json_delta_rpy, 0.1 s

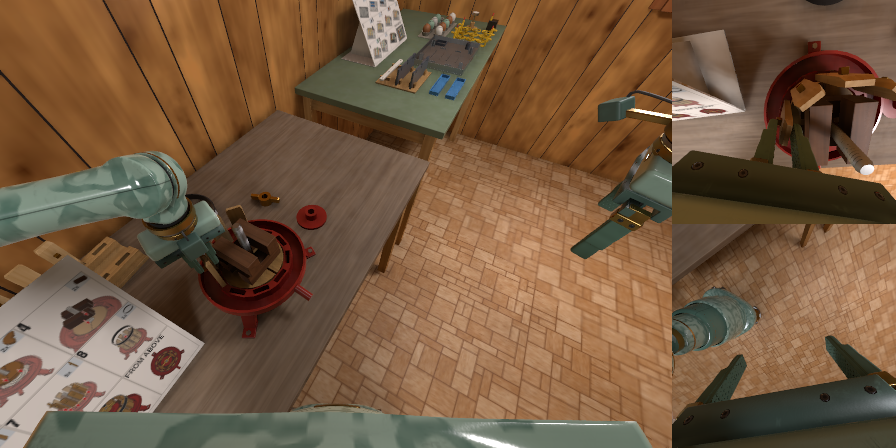R 365 -371 323, 1 1 -100, 70 -71 0, 110. L 378 256 173, 1 2 -100, 68 -73 -1, 20. Base. Camera 125 1 631, 61 1 -80, 1 -100 0

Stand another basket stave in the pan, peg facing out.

{"left": {"position": {"x": 0.3, "y": 1.0, "z": 15.5}}}
